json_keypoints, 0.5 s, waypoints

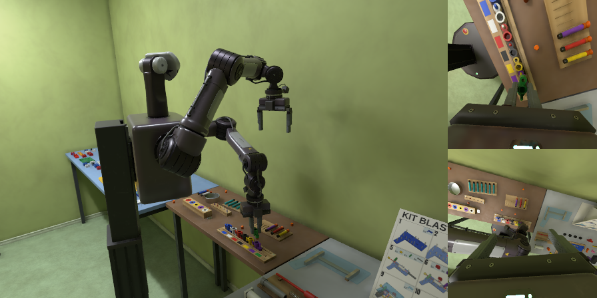R 504 -1 487, 0 0 -100, 57 -82 0, 110. L 387 -51 93, 0 0 -100, 99 -14 0, 19. Base. Camera -94 -1100 741, 32 91 -26, 94 -34 -5
{"right": {"points": [503.7, -1.3, 606.8, 466.5, 52.3, 487.0, 540.9, -54.3, 486.6]}, "left": {"points": [386.9, -51.8, 212.6, 405.8, -54.2, 92.5, 367.3, -48.7, 92.6]}, "base": [0.0, 0.0, 0.000]}

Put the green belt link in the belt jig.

{"right": {"points": [503.5, -1.6, 606.8, 466.3, 52.0, 486.9, 540.6, -54.7, 486.7]}, "left": {"points": [399.5, -93.6, 200.6, 414.4, -89.3, 80.6, 384.6, -97.9, 80.6]}}
